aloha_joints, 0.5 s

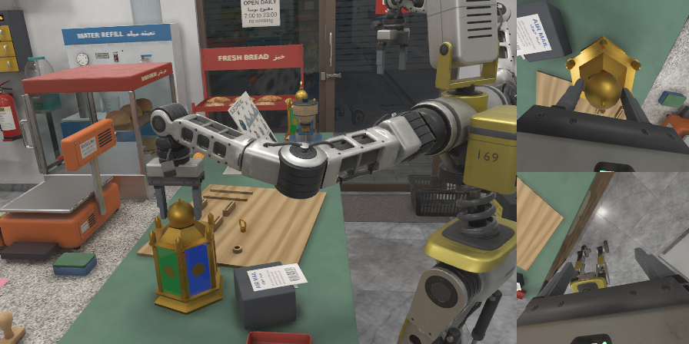R joints 154 37 -126 90 -43 101 -139, 388 -217 416, 0 0 -100, 0 -100 0, 110. L joints 48 87 -31 70 -98 106 111, 337 631 202, 0 0 -100, 76 65 0, 67. Torso joints 465. Base. Camera -445 1040 603, 73 -59 -34, -64 -76 -5
[0.846, 1.517, -0.534, 1.215, -1.716, 1.846, 1.935, 0.61, 2.691, 0.654, -2.194, 1.570, -0.756, 1.762, -2.425, 1.00, 0.465, 0.000, 0.000, 0.000]

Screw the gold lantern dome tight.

[0.845, 1.518, -0.534, 1.215, -1.715, 1.846, 1.956, 0.42, 2.691, 0.654, -2.194, 1.570, -0.756, 1.762, -2.425, 1.00, 0.465, 0.000, 0.000, 0.000]
